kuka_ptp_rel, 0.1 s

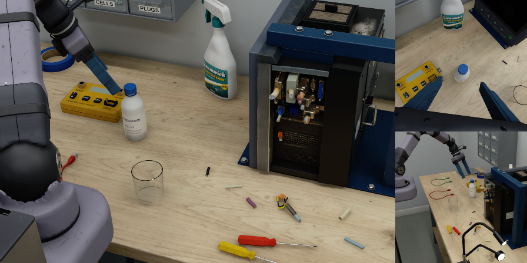R joints -30 38 86 -32 53 93, 562 152 1039, 31 -31 -90, -70 -71 0, 92. Torso joints 895. Camera -558 -570 1863, 73 32 -60, 37 -93 -5

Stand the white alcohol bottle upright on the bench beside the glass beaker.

PTP_REL {A1 0.43, A2 0.93, A3 -0.12, A4 -0.33, A5 -0.86, A6 0.14}
